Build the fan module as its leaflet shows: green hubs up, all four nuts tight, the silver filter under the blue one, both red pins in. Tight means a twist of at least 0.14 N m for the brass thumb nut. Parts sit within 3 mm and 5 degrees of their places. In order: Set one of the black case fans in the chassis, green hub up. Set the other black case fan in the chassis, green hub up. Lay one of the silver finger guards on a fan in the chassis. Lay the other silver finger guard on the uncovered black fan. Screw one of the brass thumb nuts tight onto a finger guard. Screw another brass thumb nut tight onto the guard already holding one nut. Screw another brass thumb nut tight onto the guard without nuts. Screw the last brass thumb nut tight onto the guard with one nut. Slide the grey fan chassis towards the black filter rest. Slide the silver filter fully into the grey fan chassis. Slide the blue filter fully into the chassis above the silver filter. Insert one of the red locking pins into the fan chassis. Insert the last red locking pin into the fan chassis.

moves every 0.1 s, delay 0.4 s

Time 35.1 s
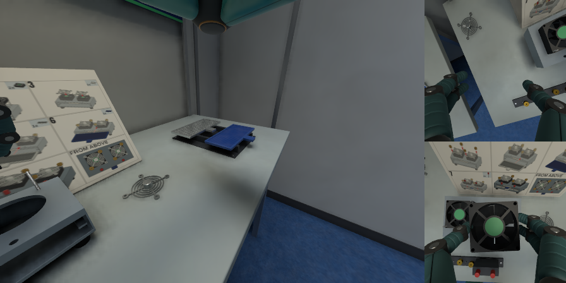C525 R426519278467593518550500587074t500452645i512544647m488544647e499475318 L391516212476596513586515549096t500557645i512444647m488445647e398462130 E454525

hold
hold
hold
hold
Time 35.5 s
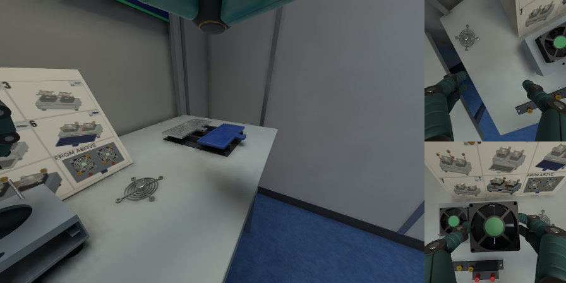C525 R428517279467593518549500587074t500452645i512544647m488544647e500472320 L393514212476596513585515550096t500557645i512444647m488445647e401460130 E454525

hold
hold
E510500
E531500
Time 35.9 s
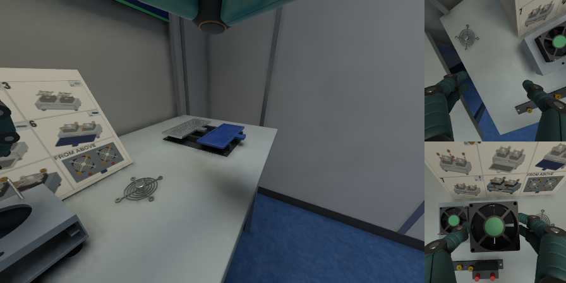C525 R428517279467593518548500587074t500452645i512544647m488544647e500472320 L393514212476596513585515550096t500557645i512444647m488445647e401460130 E454525

E562500
E594500
E622500
E642500
E652500
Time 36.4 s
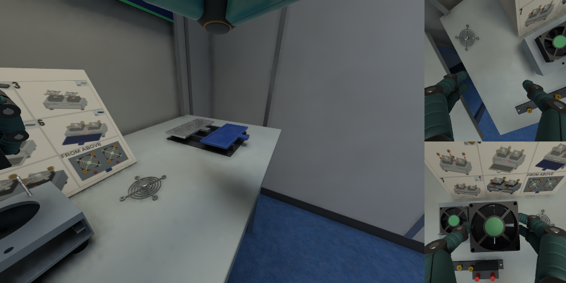C525 R429516280468593519550500586074t500452645i512544647m488544647e502472320 L393514214476596513586515548096t500557645i512444647m488445647e399460132 E457525

E652500
E642500
E623500
E594500
